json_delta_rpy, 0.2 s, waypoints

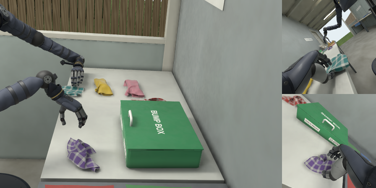R 541 -251 128, 0 0 -100, 100 8 0, 53, tips 15 13 124, 21 81 125, 4 81 125, -13 81 121, -27 83 109. L 432 405 30, 5 -61 -79, -7 79 -61, 23, tips 15 -28 124, 21 -66 125, 4 -66 126, -13 -66 121, -28 -68 109. Base. Camera 773 -1542 832, 3 92 -39, 100 0 8

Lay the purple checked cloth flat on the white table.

{"right": {"position": {"x": 0.0, "y": -0.2, "z": -0.1}, "grip": 0.43, "thumb": {"thumb_x": 0.0, "thumb_y": 7.0, "thumb_z": 0.0}, "index": {"index_x": 0.0, "index_y": -7.0, "index_z": 0.0}, "middle": {"middle_x": 0.0, "middle_y": -7.0, "middle_z": 0.0}, "ring": {"ring_x": 0.0, "ring_y": -7.0, "ring_z": 0.0}, "little": {"little_x": 0.0, "little_y": -6.0, "little_z": 0.0}}, "left": {"position": {"x": -0.6, "y": 3.8, "z": 0.7}, "rotation": {"roll": 0.7, "pitch": 0.0, "yaw": 0.0}, "grip": 0.32, "thumb": {"thumb_x": 0.0, "thumb_y": 4.5, "thumb_z": 0.0}, "index": {"index_x": 0.0, "index_y": -4.1, "index_z": 0.2}, "middle": {"middle_x": 0.0, "middle_y": -4.0, "middle_z": 0.0}, "ring": {"ring_x": 0.0, "ring_y": -4.0, "ring_z": 0.0}, "little": {"little_x": 0.0, "little_y": -3.9, "little_z": 0.0}}}
